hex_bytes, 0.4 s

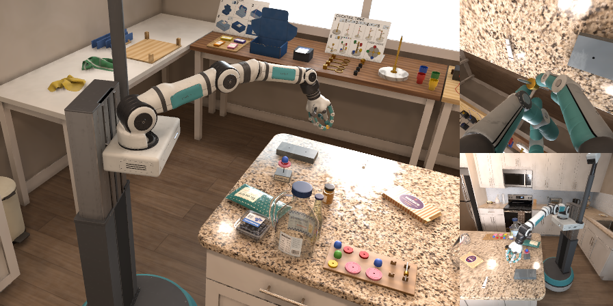R 468 1015 1914, 46 89 -1, -31 17 94, 40, tips 0 28 99, 14 -7 149, 18 25 147, -15 20 147, -14 -6 149. Base. Camera 1204, 2 52 85, 100 -4 0

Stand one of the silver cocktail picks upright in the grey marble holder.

7FD80F80A800800800BF8800800800800800800800800800800800800800800800800800800
